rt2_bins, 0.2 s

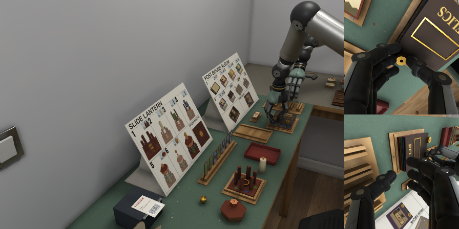R 431 -184 99, 1 71 -71, 0 71 71, 18, tips 0 -18 145, 23 16 147, 0 17 146, -23 16 146. L 468 -2 55, -1 0 -100, -89 -46 1, 14, tips 0 16 145, 23 -11 145, 0 -16 146, -23 -10 146. Base. Camera 238 1344 785, 45 -76 -47, -87 -49 -5

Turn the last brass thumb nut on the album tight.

0 128 128 128 128 128 128 219 128 128 128 128 128 128 128 128 128 128 128 128 128 128 128 128 127 53 254 128 128 128 128 128 128 128 128 128 128 128 128 128 128 128
